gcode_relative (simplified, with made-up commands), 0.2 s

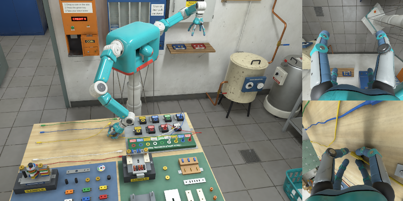R 222 -538 19, -52 -39 -76, 85 -25 -46, 27, tips 0 -22 123, 19 0 122, 0 19 122, -22 0 124. L 327 426 533, 0 0 -100, 0 -100 0, 126, tips 0 73 123, 73 0 123, 0 -73 123, -73 0 123. Base. Camera 1132 -1393 1267, -45 66 -60, 81 59 4

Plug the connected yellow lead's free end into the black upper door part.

T1 G91 G1 X0.0 Y0.0 Z0.0 A0.0 B0.0 C0.0 S20.7
T1 M100 (thumb) 0.0 5.0 0.0
T1 M100 (index) -5.5 0.0 0.0
T1 M100 (middle) 0.0 -6.2 -0.1
T1 M100 (ring) 6.3 0.0 0.1
